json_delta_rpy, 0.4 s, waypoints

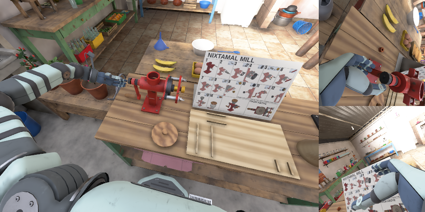R 491 -463 300, 21 97 -10, 97 -20 11, 81, tips 12 -10 103, 18 89 104, 3 90 105, -11 90 102. L 537 302 169, 1 -100 0, -53 -1 85, 44, tips 13 -11 105, 17 -68 105, 3 -68 105, -11 -68 102. Base. Camera 124 16 607, 56 13 -82, 23 -97 0

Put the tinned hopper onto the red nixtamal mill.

{"right": {"position": {"x": -32.1, "y": -85.6, "z": -43.5}, "rotation": {"roll": 2.5, "pitch": 8.6, "yaw": -17.7}, "thumb": {"thumb_x": -0.8, "thumb_y": -0.2, "thumb_z": -0.3}, "index": {"index_x": 0.0, "index_y": -0.1, "index_z": 0.1}, "middle": {"middle_x": -0.8, "middle_y": -0.5, "middle_z": -0.1}, "ring": {"ring_x": 0.0, "ring_y": 0.2, "ring_z": -0.1}}, "left": {"position": {"x": 0.0, "y": -0.1, "z": 0.4}, "rotation": {"roll": -0.1, "pitch": 0.0, "yaw": 0.0}, "thumb": {"thumb_x": -0.2, "thumb_y": -0.1, "thumb_z": 0.0}, "index": {"index_x": 0.5, "index_y": -0.6, "index_z": -0.1}, "middle": {"middle_x": 0.3, "middle_y": -0.6, "middle_z": 0.0}, "ring": {"ring_x": 0.0, "ring_y": -0.2, "ring_z": 0.0}}, "base": {"forward": -0.1, "left": 0.0, "turn_left": 0.0}}
